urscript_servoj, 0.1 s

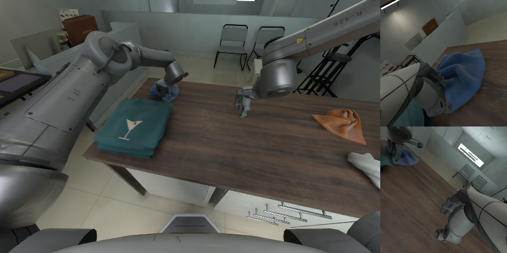R joints 131 64 -135 122 -112 42 -86, 552 -218 1003, 0 0 -100, 100 -5 0, 42, tips 14 22 134, 25 79 136, 7 80 136, -11 80 132. L joints 100 22 -126 43 -87 63 -84, 826 155 891, 6 6 -100, -65 -75 -8, 41, tips 14 -22 134, 25 -79 136, 6 -79 136, -11 -79 131. Torso joints 682. Base. Head 0 49. Camera 135 -1 1378, 66 0 -75, 0 -100 0
servoj([2.2884, 1.1110, -2.3564, 2.1253, -1.9564, 0.7257, -1.5011]) # right
rq_move(152) # right
set_thumb([0.014, 0.022, 0.134]) # right
set_index([0.025, 0.079, 0.136]) # right
set_middle([0.007, 0.080, 0.136]) # right
set_ring([-0.011, 0.080, 0.132]) # right
servoj([1.7435, 0.3789, -2.1923, 0.7552, -1.5236, 1.0920, -1.4712]) # left
rq_move(155) # left
set_thumb([0.014, -0.022, 0.134]) # left
set_index([0.025, -0.079, 0.136]) # left
set_middle([0.006, -0.079, 0.136]) # left
set_ring([-0.011, -0.079, 0.131]) # left
set_torso([0.682])
set_base([0.000, 0.000, 0.0000])
set_head([0.0008, 0.8493])

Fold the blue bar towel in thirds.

set_thumb([0.014, 0.021, 0.134]) # right
set_ring([-0.011, 0.081, 0.132]) # right
servoj([1.7185, 0.3633, -2.1947, 0.7324, -1.5313, 1.0801, -1.4669]) # left
rq_move(157) # left
set_middle([0.007, -0.078, 0.135]) # left
set_base([0.000, 0.000, 0.0001])
set_head([0.0018, 0.8486])
